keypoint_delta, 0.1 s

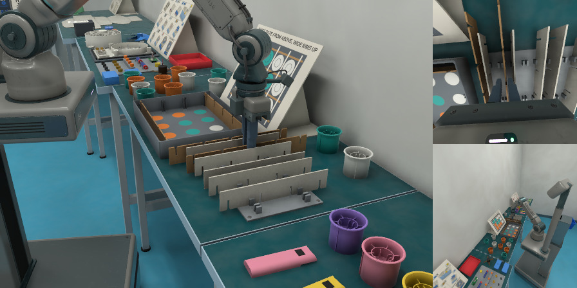R 75 420 900, 0 100 0, 37 0 -93, 13. Base. Camera 1236, 0 43 90, 100 1 0

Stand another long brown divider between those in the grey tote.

R501514500500500500500500500 B500500500
